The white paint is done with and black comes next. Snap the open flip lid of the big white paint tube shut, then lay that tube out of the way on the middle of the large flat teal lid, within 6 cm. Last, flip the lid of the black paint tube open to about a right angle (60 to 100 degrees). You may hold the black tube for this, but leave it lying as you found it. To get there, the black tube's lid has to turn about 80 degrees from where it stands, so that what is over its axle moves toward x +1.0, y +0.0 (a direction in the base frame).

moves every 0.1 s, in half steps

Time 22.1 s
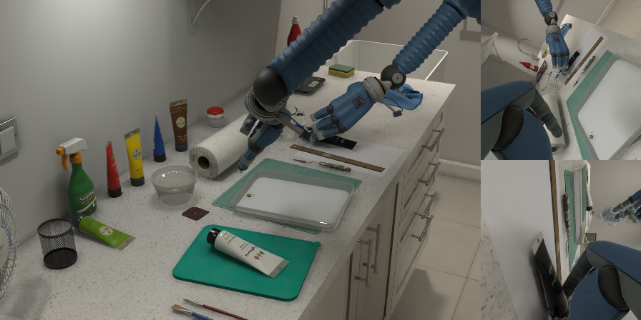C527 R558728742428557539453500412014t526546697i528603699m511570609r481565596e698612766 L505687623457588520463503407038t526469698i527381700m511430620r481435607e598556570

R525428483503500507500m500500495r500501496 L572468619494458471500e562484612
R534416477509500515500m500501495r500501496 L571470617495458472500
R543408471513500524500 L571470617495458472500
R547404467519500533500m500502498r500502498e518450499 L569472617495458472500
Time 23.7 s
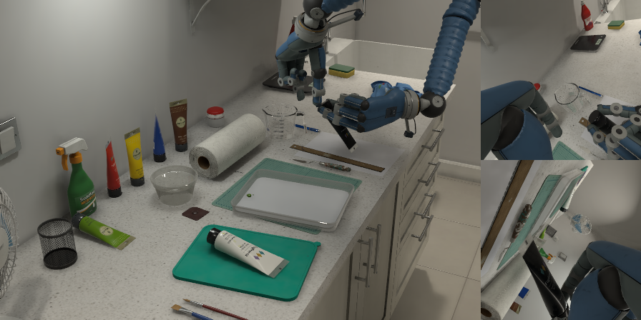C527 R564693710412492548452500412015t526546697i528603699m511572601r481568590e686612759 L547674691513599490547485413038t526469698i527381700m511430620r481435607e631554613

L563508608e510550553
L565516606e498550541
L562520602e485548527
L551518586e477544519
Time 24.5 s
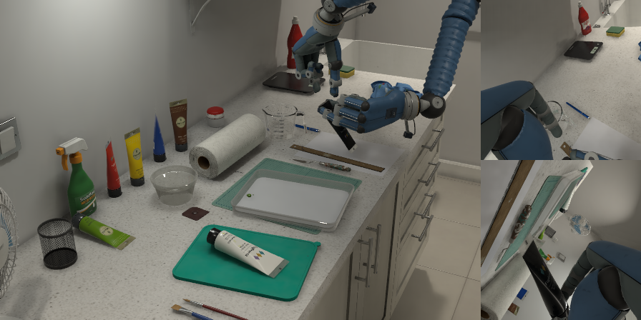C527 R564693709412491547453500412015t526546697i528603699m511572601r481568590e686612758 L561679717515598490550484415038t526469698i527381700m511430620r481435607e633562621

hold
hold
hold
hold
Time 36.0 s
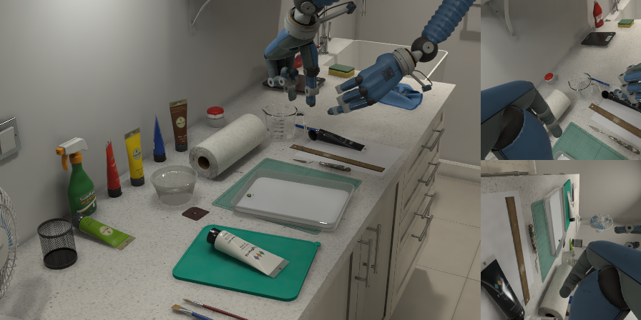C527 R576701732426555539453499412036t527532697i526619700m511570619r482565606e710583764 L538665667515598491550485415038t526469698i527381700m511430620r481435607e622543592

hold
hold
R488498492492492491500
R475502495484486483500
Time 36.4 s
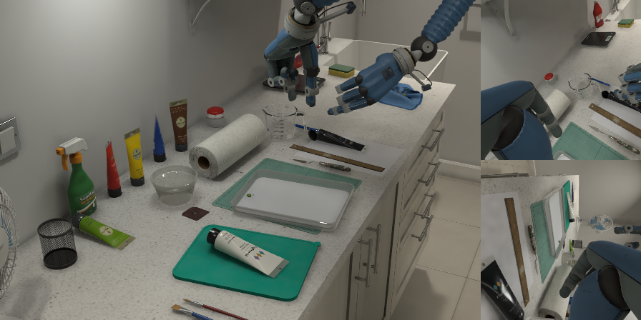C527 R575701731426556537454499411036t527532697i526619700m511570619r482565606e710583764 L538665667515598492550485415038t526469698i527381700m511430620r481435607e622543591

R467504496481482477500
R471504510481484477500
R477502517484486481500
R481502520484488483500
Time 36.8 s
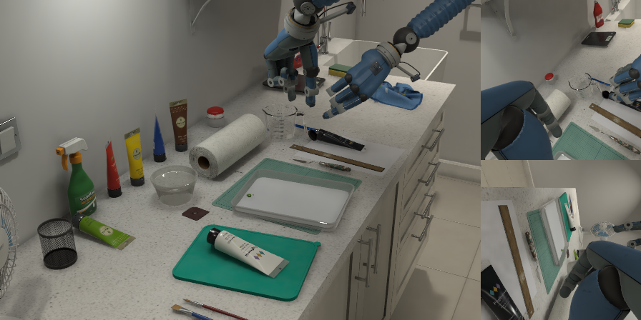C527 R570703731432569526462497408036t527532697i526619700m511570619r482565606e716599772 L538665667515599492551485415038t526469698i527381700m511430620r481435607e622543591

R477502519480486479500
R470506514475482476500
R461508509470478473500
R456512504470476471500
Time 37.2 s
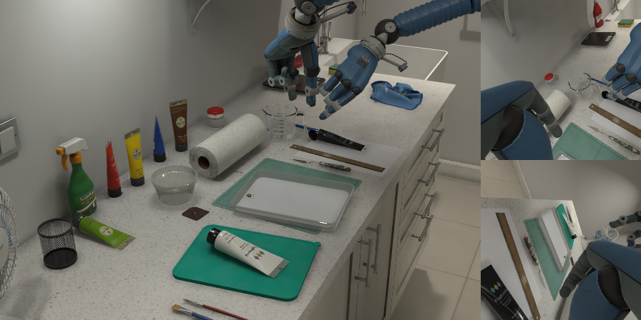C527 R566705733441580511470491405036t527532697i526619700m511570619r482565606e716621775 L538665667515599491550485415038t526469698i527381700m511430620r481435607e622543591

R454514503470476471500
R455516500472478471500
R459524500477484478500
R463534499
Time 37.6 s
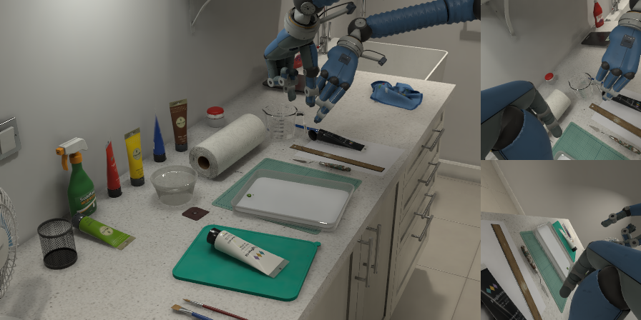C527 R561709733453588491480479404036t527532697i526619700m511570619r482565606e700631768 L538665667515599491551485415038t526469698i527381700m511430620r481435607e623543591

R467544500495498493500
R472548501
R482536499
R489520498
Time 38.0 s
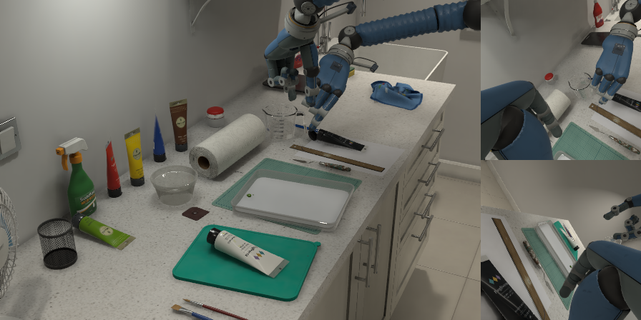C527 R557716734455589488480477405036t527532697i526619700m511570619r482565606e692636763 L538665667515599491551485415038t526469698i527381700m511430620r481435607e623543591

hold
hold
hold
hold
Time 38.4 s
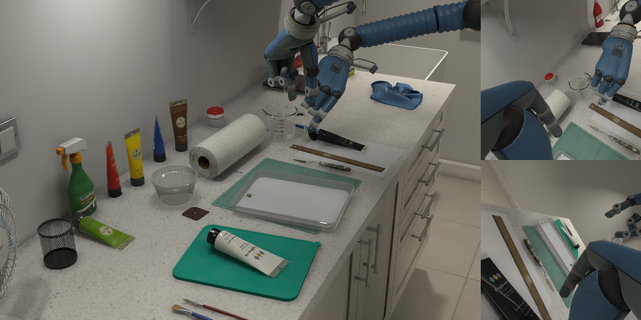C527 R556716734455589490480479404036t527532697i526619700m511570619r482565606e692636762 L538665667515598491550485415038t526469698i527381700m511430620r481435607e623543591

hold
hold
R502496498
hold
R502496498
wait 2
R502510498
R502522498
R502532498
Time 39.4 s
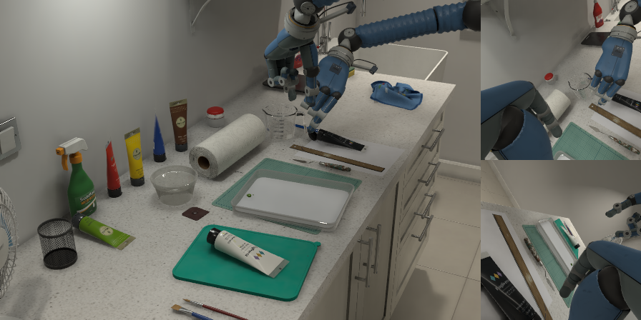C527 R556718734455589490480479404036t527532697i526619700m511570619r482565606e691636762 L538665667515598491550485415038t526469698i527381700m511430620r481435607e623543591

R500534498
R499528496
R497520496
R498516498
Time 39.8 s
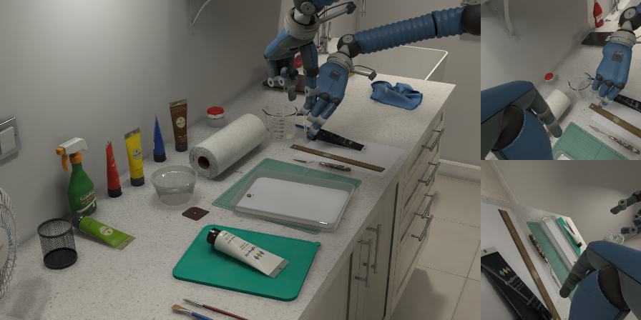C527 R556723734455589489480478405036t527532697i526619700m511570619r482565606e690639761 L538665667515598491550485415038t526469698i527381700m511430620r481435607e623543591

R498514498
Rt499500501
Rt499499501
R502494498
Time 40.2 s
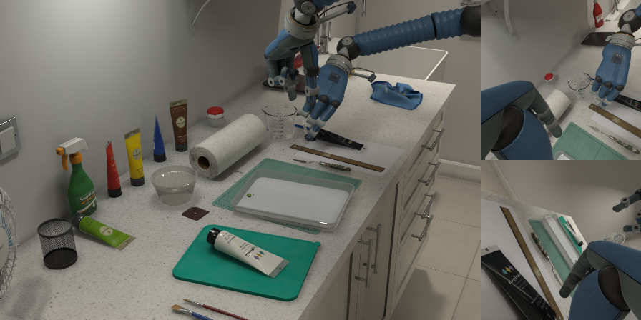C527 R555725734455589490480479404036t526532698i526619700m511570619r482565606e689640760 L538665667515599491550485415038t526469698i527381700m511430620r481435607e623543591

R506472497
R509452496
R515436493502500502500
R520422490507504507500
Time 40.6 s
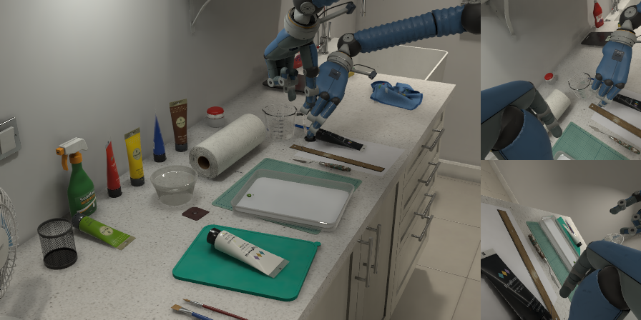C527 R556720735454588490479479404036t526532698i526619700m511570619r482565606e691637762 L538665667515598491550485415038t526469698i527381700m511430620r481435607e623543591

R524410489513510514500
R532400486518516521500e585442551
R537394483521520526500e593432551
R537402483519520527500
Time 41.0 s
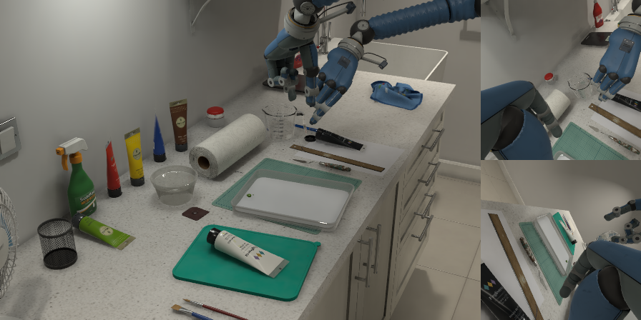C527 R559707734447585502474485405036t526532698i526619700m511570619r482565606e703627770 L538665667515598491550485415038t526469698i527381700m511430620r481435607e623543591

R532418484517516523500
R522444488
R511470492503504507500
hold
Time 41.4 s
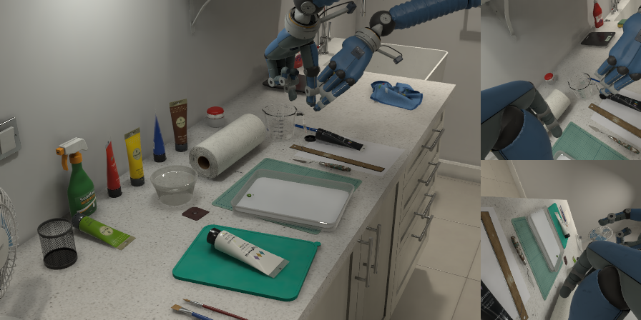C527 R562697733439578512468490406036t526532698i526619700m511570619r482565606e713617774 L538665667515598491550485415038t526469698i527381700m511430620r481435607e622543591

R501496496
hold
hold
R509510496505502505500t500506500i500497500
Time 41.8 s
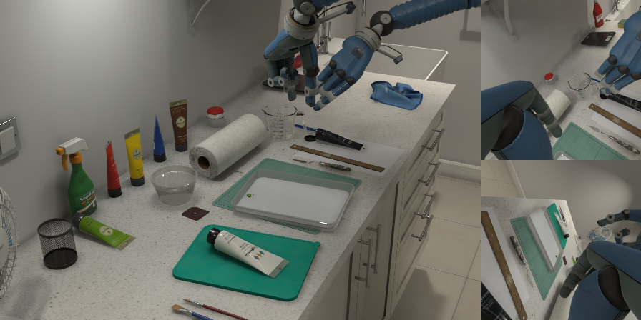C527 R562697733439578512468489406036t526532698i526619700m511570619r482565606e714618774 L538665667515598491550485415038t526469698i527381700m511430620r481435607e623543591

R516530499510506512500i500495500
R527556501518510519500 L501498496
R533572502523514526500i500496500
R534576498524514528500t501505499i501496499m500500499r500500499
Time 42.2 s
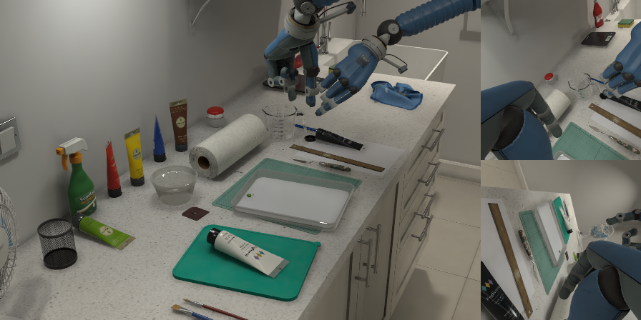C527 R565703734434573520464493407028t526537698i527614700m511570619r482565606e717617775 L538665667515598491550485415038t526469698i527381700m511430620r481435607e623543591

R532574496524512528500t501500500i500498500m499500500r500500501
R522570500521510523500t500499500r500500501
R511570504518508517500
R498570509512506510500
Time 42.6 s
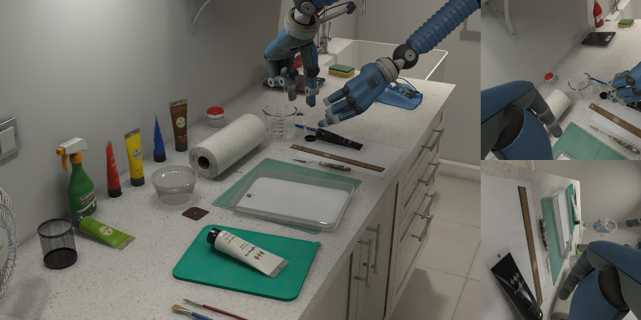C527 R568714735426560532459497409027t526538698i527613700m510569619r482565607e712607772 L538665667515598491550485415038t526469698i527381700m511430620r481435607e622543591

R486566511m500501501
R480556510
R479546508e482574499
R482534503e488568500
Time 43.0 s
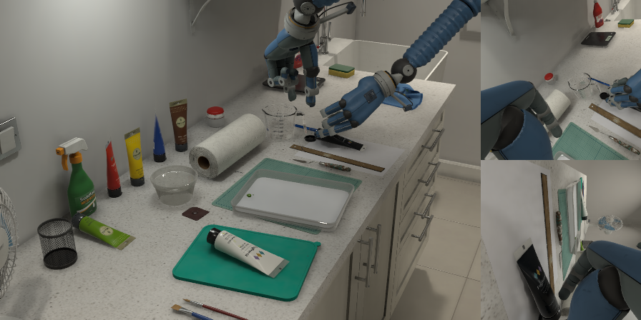C527 R565723738426557535457499410027t526538698i527613700m510570620r482565607e707613771 L538665667515598491550485415038t526469698i527381700m511430620r481435607e623543592

R488522500e494556501
R493512497e496544501
Re494532499
Re498526500
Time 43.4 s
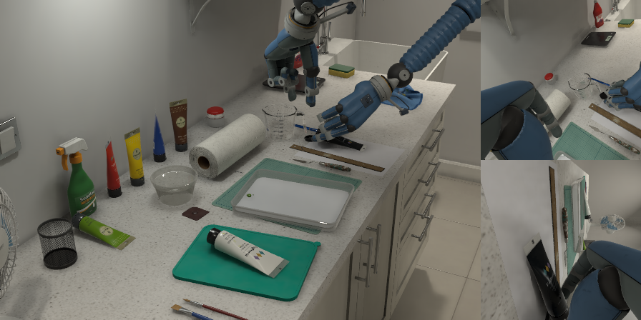C527 R563728739426557535457499410027t526538698i527613700m510570620r482565607e707618771 L538665667515599492550485415038t526469698i527381700m511430620r481435607e623543591

hold
hold
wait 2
R502494489
hold
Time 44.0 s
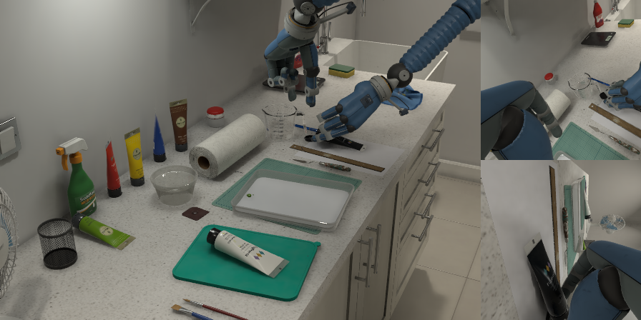C527 R563728739426557535457499410027t526538698i527613700m510570620r482565607e707618771 L538665667515598491550485415038t526469698i527381700m511430620r481435607e623543591

hold
R500494492
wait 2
Rt500501500
Rt500505500i500495500
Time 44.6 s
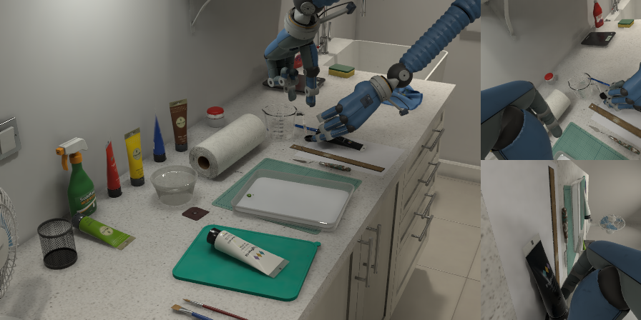C527 R563728739426557535457499410027t526538698i527613700m510570620r482565607e706617771 L538665667515598491550485415038t526469698i527381700m511430620r481435607e623543592

hold
Rt500505500i501495500
Rt500504500i501495500
Rt500504500i501495500
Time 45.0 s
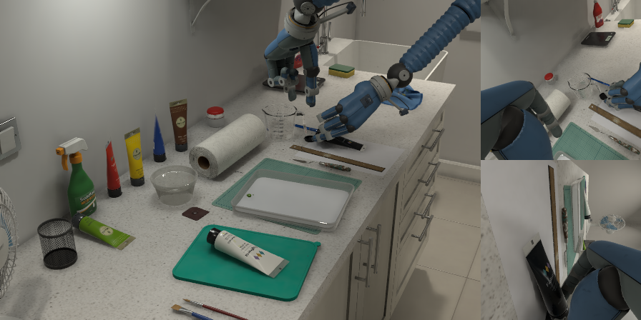C527 R563728739426557535457499410019t527544698i528607700m510570620r482565607e706617771 L538665667515598491550485415038t526469698i527381700m511430620r481435607e623543592

Rt500499500i501495500
Rt500503499i500497499m500500499r500500499
Rt500509498i500493498m500500495r500500495
Rt501514497i501489497
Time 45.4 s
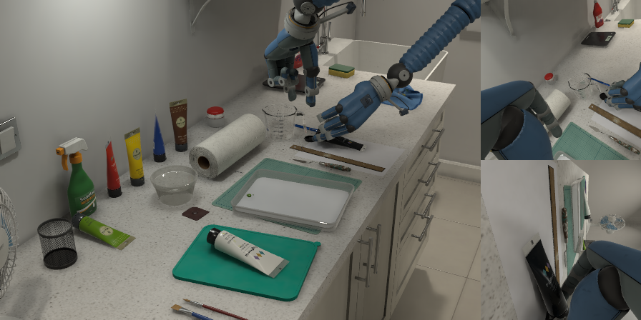C527 R563728739426557535457499410017t526545698i528605700m510570617r482565604e706617771 L538665667515598491550485415038t526469698i527381700m511430620r481435607e623543592

Rm500499495r500500495
Rt501513497i501488497m500500495r500500495
Rm500500495r500500495
Rm500500495r500501496
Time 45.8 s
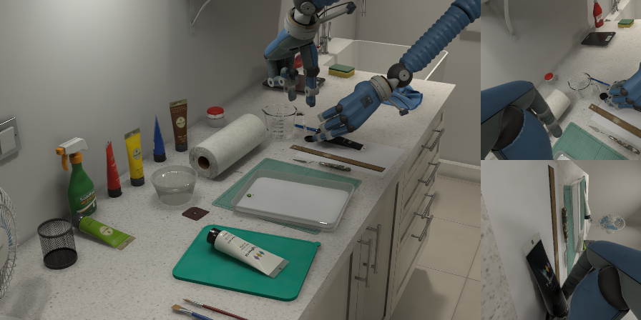C527 R563728739426557535457499410016t526545698i528605700m511570610r482565597e706617771 L538665667515598491550485415038t526469698i527381700m511430620r481435607e623543592

Rm500500495r500501496
Rm500500495r500501496
Rm500500495r500501496
R503494493m500501496r500501497
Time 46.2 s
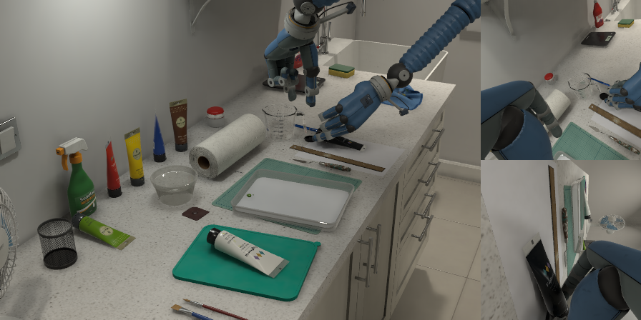C527 R563728739426557535457499410016t526545698i528605700m511570604r482566592e706617771 L538665667515598491550485415038t526469698i527381700m511430620r481435607e623543592

R504494491m500501497r500502498
R508494490
R512494490
R512496490m500501499r500501499
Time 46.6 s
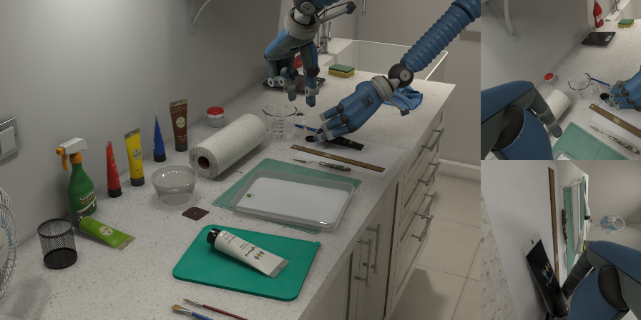C527 R564727738426557535457499410016t526545698i528605700m511571602r482568591e706617771 L538665667515598491550485415038t526469698i527381700m511430620r481435607e623543592

R510498490
R506500491
hold
R505498493
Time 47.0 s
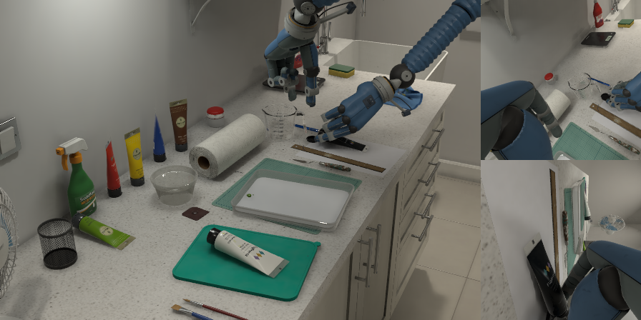C527 R565728738426557535457499410017t526545698i528605700m511572601r481569590e706616771 L538665667515598491550485415038t526469698i527381700m511430620r481435607e623543592

R507498493
hold
hold
R503494493
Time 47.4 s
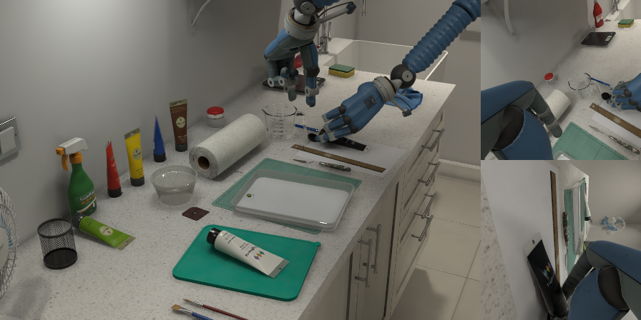C527 R565728737426557535457499410017t526546698i528605700m511572601r481569590e706616771 L538665667515598491550485415038t526469698i527381700m511430620r481435607e623543592

hold
R503492493
hold
hold
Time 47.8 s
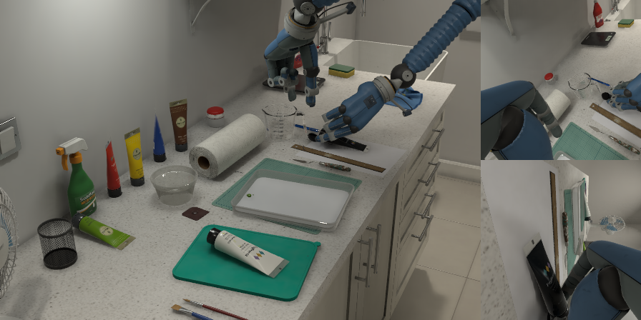C527 R565728737426558535457499410017t526545698i528605700m511572601r481569590e706615771 L538665667515598491550485415038t526469698i527381700m511430620r481435607e623543592

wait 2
Rt501509498i501492498
Rt500503500i500498500
Rt500499500i500501500
Rt500498500i500502500
Rt500497500i500503500
